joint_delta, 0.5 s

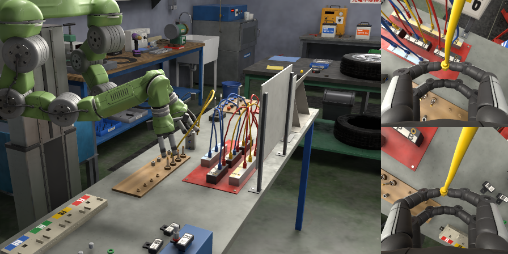R joints -27 -22 90 45 48 -130 128, 475 9 170, 13 10 -99, 59 -81 0, 9, tips 19 -13 131, 18 12 131, -18 4 129, -18 -6 129. L joints -10 -53 79 90 12 -104 155, 473 215 183, 53 26 -81, 44 -90 0, 9, tips 19 13 130, 18 -12 130, -18 -5 129, -18 6 129. Torso joints 798. Base. Camera 1113 -1079 720, -43 84 -34, 89 46 1

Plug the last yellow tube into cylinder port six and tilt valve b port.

R497495503503499499503491t500519486i502471476m500474477r500526478 L501494499507500501498491t499492495i499513492m500511493r500490494 B578417499
